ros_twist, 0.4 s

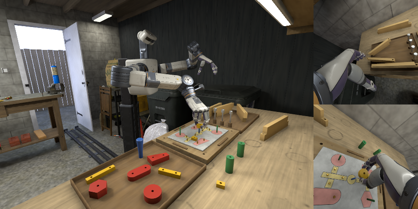R 509 -445 94, 1 0 -100, 72 -69 1, 28, tips 15 23 124, 24 66 126, 6 66 125, -10 43 56, -22 42 51. L 528 46 314, 0 0 -100, -100 0 0, 96, tips 15 12 123, 21 -106 124, 4 -106 125, -13 -107 122, -28 -104 102. Base. Camera 533 -1194 384, -30 92 -24, 95 30 -4

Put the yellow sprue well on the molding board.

right_twist: {linear: {x: -0.003, y: 0.048, z: -0.014}, angular: {x: -0.01, y: 0.01, z: 0.03}}
right_gripper: {position: 0.014}
right_thumb: {thumb_x: 0.000, thumb_y: 0.000, thumb_z: 0.000}
right_index: {index_x: 0.000, index_y: 0.000, index_z: 0.000}
right_middle: {middle_x: 0.000, middle_y: 0.000, middle_z: 0.000}
right_ring: {ring_x: 0.000, ring_y: 0.000, ring_z: 0.000}
right_little: {little_x: 0.000, little_y: 0.000, little_z: 0.000}
left_twist: {linear: {x: 0.000, y: 0.000, z: 0.000}, angular: {x: 0.00, y: 0.00, z: 0.00}}
left_gripper: {position: 0.096}
left_thumb: {thumb_x: 0.000, thumb_y: 0.000, thumb_z: 0.000}
left_index: {index_x: 0.000, index_y: 0.000, index_z: 0.000}
left_middle: {middle_x: 0.000, middle_y: 0.000, middle_z: 0.000}
left_ring: {ring_x: 0.000, ring_y: 0.000, ring_z: 0.000}
left_little: {little_x: 0.000, little_y: 0.000, little_z: 0.000}
cmd_vel: {linear: {x: 0.000, y: 0.000}, angular: {z: 0.000}}
